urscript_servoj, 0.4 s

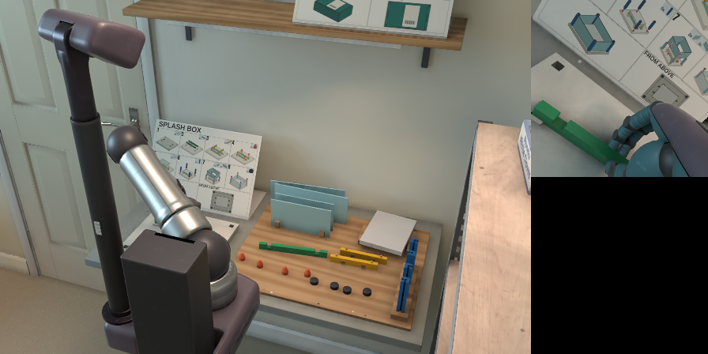R joints -60 65 -30 88 11 7 41, 545 332 49, -5 2 -100, 100 2 -5, 8, tips 15 35 124, 23 58 125, 6 58 125, -10 43 56, -22 42 51. Torso joints 787. Base. Camera -816 -474 1202, 80 30 -53, 35 -94 -1
servoj([-1.0445, 1.1324, -0.5193, 1.5307, 0.1919, 0.1172, 0.7110])
rq_move(234)
set_thumb([0.015, 0.035, 0.124])
set_index([0.023, 0.058, 0.125])
set_middle([0.006, 0.058, 0.125])
set_ring([-0.010, 0.043, 0.056])
set_little([-0.022, 0.042, 0.051])
set_torso([0.787])
set_base([0.000, 0.000, 0.0000])

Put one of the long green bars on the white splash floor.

servoj([-1.1439, 1.1794, -0.6108, 1.5713, 0.2247, 0.0364, 0.7710])
rq_move(255)
set_thumb([0.017, 0.054, 0.117])
set_index([0.022, 0.050, 0.122])
set_middle([0.006, 0.049, 0.121])
set_ring([-0.011, 0.042, 0.056])
set_base([0.000, 0.000, -0.0001])
